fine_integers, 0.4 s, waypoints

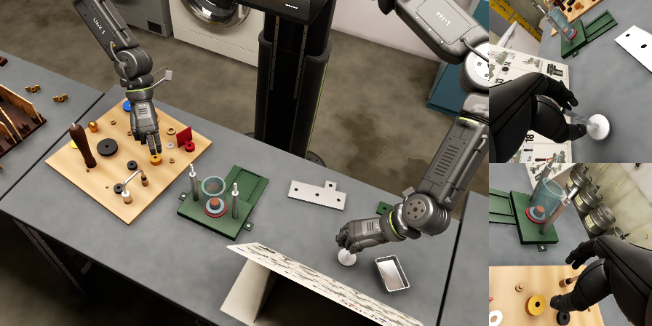R 437 -162 123, 0 0 -100, 77 64 0, 50, tips 13 8 105, 20 71 105, 5 71 105, -8 34 56, -18 33 50. L 457 386 88, 0 0 -100, -34 94 0, 26, tips 13 -20 105, 20 -59 105, 5 -59 105, -9 -34 55, -18 -33 50. Base. Camera 964 340 985, -53 -25 -81, -45 89 2
43729,-16203,12317,13299,28461,33,5049,1276,760,10477,1985,7083,10550,547,7057,10506,-837,3363,5572,-1813,3271,4977,45714,38590,8759,5418,-30935,43,2634,1287,-1971,10482,2007,-5876,10484,518,-5854,10524,-880,-3355,5544,-1828,-3297,5020,0,0,0

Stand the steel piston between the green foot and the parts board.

43704,-16208,12320,13300,28462,35,5062,1291,750,10455,1982,7103,10550,544,7076,10488,-842,3363,5581,-1795,3271,4962,45709,38519,8540,5421,-30954,21,1969,1287,-2471,10482,2007,-5626,10584,518,-5454,10524,-887,-3358,5547,-1793,-3348,4996,-5,-1,-1
